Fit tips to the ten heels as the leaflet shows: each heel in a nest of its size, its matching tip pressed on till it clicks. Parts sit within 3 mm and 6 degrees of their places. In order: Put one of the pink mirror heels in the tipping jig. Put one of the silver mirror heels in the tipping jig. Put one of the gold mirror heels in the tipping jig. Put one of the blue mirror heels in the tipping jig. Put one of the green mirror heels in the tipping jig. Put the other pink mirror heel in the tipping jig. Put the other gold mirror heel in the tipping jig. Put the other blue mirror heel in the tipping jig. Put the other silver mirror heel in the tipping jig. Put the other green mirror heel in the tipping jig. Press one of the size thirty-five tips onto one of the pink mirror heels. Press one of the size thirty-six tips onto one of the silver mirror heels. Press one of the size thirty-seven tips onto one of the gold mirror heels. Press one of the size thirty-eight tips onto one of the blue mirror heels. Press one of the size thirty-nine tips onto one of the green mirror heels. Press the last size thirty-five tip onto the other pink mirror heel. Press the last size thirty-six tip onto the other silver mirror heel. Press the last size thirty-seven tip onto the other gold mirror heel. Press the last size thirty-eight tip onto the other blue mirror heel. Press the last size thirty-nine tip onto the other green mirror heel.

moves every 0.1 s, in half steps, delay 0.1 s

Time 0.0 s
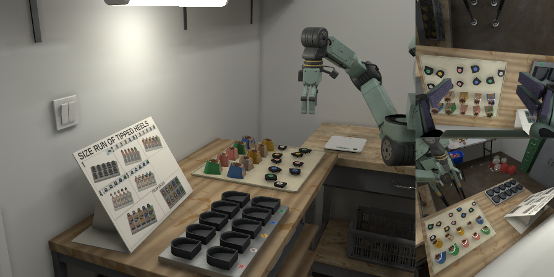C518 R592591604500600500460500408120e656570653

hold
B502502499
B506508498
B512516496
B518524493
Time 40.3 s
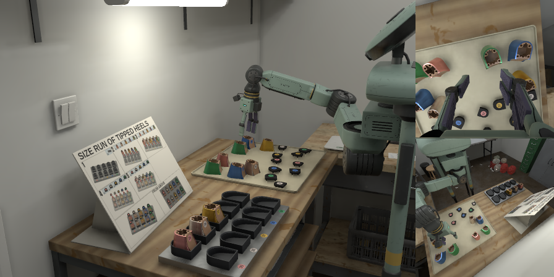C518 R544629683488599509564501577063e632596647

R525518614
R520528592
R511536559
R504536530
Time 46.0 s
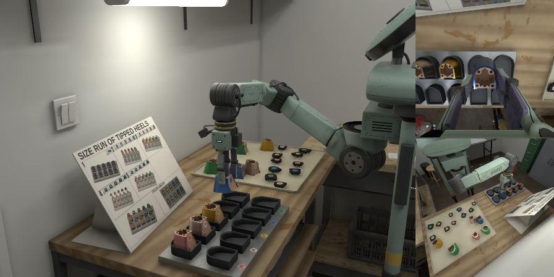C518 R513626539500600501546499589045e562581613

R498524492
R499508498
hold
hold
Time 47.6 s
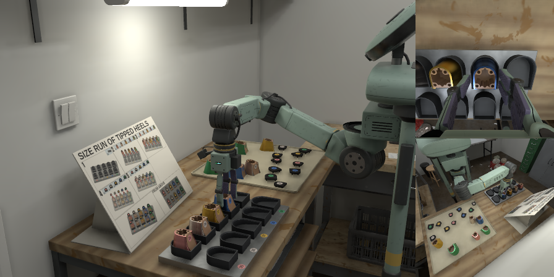C518 R513640535500600500546500589062e557590613

hold
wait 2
R501474502
R500450508
R499444546501498502500
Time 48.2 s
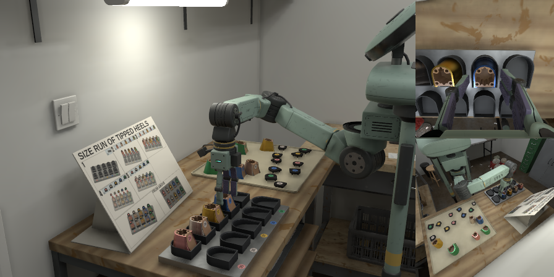C518 R513637536500600500546500589063e558589613

R497458590501494502503
R494476624501490504500e560514570
R495492635504488505500e565526573
R494500639504486507500
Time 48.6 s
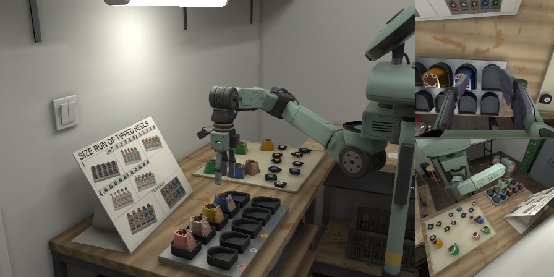C518 R512629555498600500541501591066e566588622

R495502641504484507500
R495500643504484507500
R495500643504486507500e586500546
R496500638504486507500e581496537
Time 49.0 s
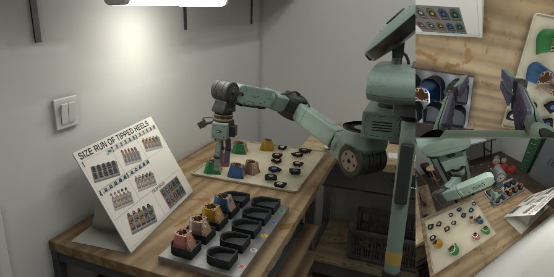C518 R511629584492600502531501595066e582594635

R496500638504486507500
R495502641502486508500
R494508637502486508500
R497516618502488508500
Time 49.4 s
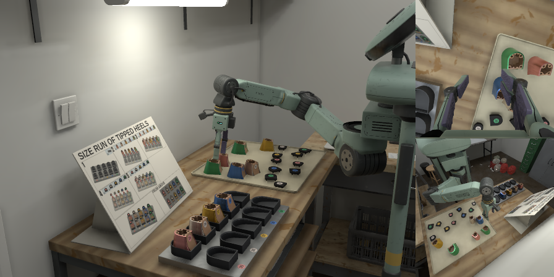C518 R510629613487599502521501598066e597596643

R497528597504492505500
R497536561
R497538532
R499524511
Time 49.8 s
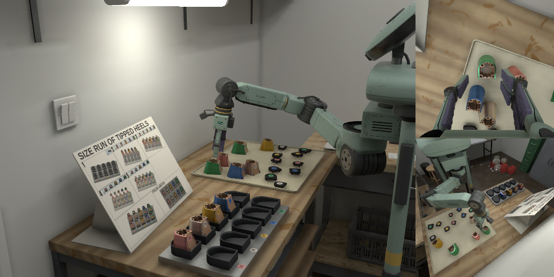C518 R510635631484599502516500599066e604601646

R499510502
R500500500
R500500500500500500500
R500502500
R498514501
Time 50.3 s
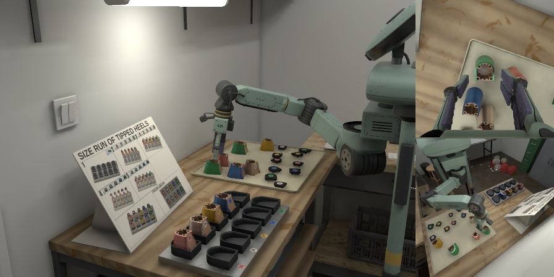C518 R510637632484599503516500599066e604603647

R496526499
R496534499
R496536499500500500489
R496528501
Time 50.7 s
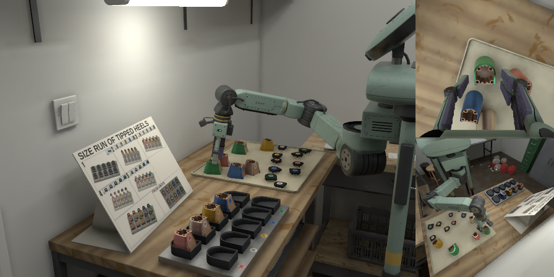C518 R509643632484599503516500599066e604605647

R498518501
R500508500
R500504500
hold
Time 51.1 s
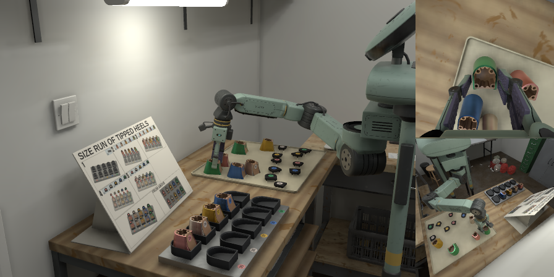C518 R508646632484599503516500599055e604607647

R500500500500500500482
hold
hold
hold
hold
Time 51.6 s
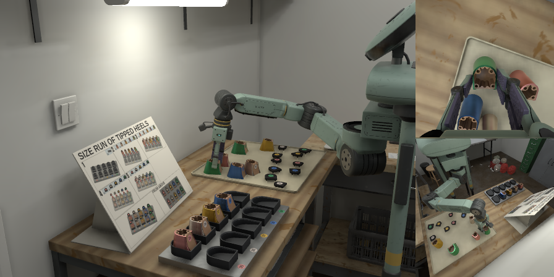C518 R508646632484599503516500599049e604607647

hold
hold
hold
R500476500
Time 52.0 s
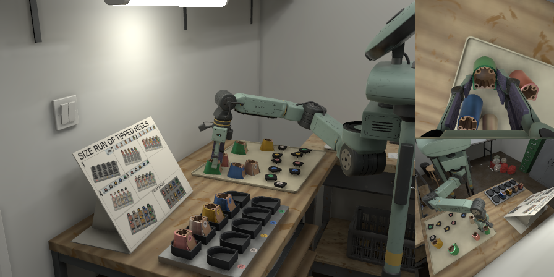C518 R508646632484599503516500599048e604607647

R499448498
R500414494500502500500
R503398480499504498500
R509408443498510494500
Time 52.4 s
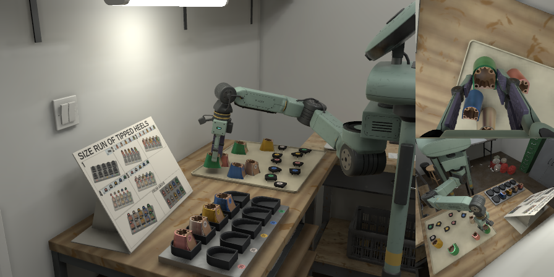C518 R508637631484599503517500599048e603602646

R516434404498514492500e471454479
R521466377500514492500e469466480
R521488371498514492500
R522500369497516490500
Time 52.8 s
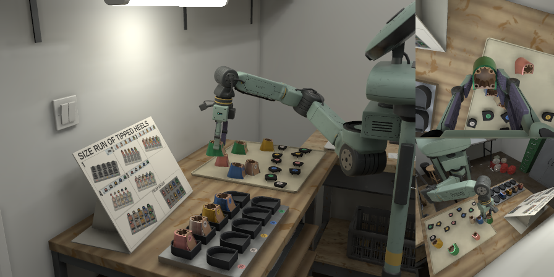C518 R511622614488599503525500597048e598592642

R523500364495516491500
R523500364495514491500
R522502367496514493500
R522506369496516493500
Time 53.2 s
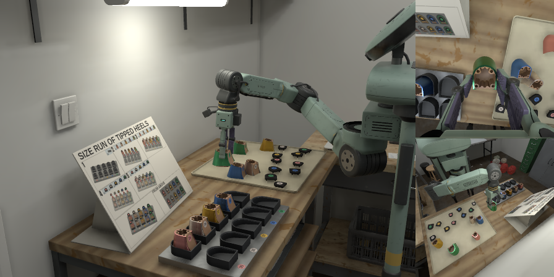C518 R516622587494600503535499594048e590586636

R522510373496514493500
R518522391496510493500
R514534411495508497500e447518476
R509542443e454544492
